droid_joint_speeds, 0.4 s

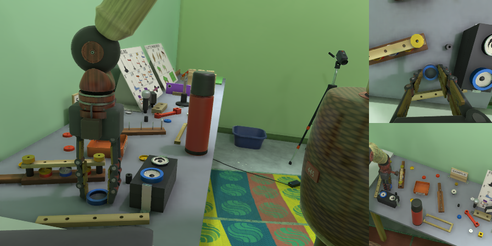R joints -7 48 21 78 0 34 -83, 681 78 23, 0 0 -100, -100 1 0, 45. Torso joints 183. Camera 542 586 350, -5 -95 -32, -100 2 8

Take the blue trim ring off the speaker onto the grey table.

[0.00, 0.00, 0.00, 0.00, 0.00, 0.00, 0.00, 0.58, 0.000]
